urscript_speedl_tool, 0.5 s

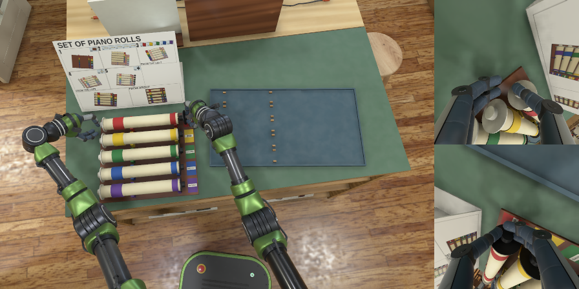R -113 1149 475, -37 90 25, 42 40 -82, 9, tips 0 -16 145, 12 3 145, -12 17 147. L -481 1158 427, 38 90 22, 50 -40 77, 17, tips 0 18 146, 12 -17 146, -12 -16 147. Base. Camera 1194, 0 95 30, 100 0 0

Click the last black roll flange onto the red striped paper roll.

speedl(in_tool([-0.012, -0.006, 0.004, 0.00, 0.00, 0.00]), a=5) # right
rq_move(255) # right
set_thumb([0.000, 0.000, 0.000]) # right
set_index([0.000, 0.000, 0.000]) # right
set_middle([0.000, 0.000, 0.000]) # right
speedl(in_tool([0.000, 0.000, 0.000, 0.00, 0.00, 0.00]), a=5) # left
rq_move(221) # left
set_thumb([0.000, 0.000, 0.000]) # left
set_index([0.000, 0.000, 0.000]) # left
set_middle([0.000, 0.000, 0.000]) # left
set_base([0.000, 0.000, 0.000])
